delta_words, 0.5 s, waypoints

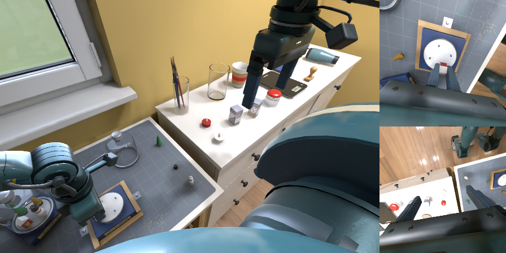R 164 205 322, 0 100 0, -79 0 -61, 110. L -232 463 170, 0 100 0, 64 0 -77, 17. Base. Camera 529, 0 69 72, 100 0 0

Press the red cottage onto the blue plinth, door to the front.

R right 0 L down 3 open 15
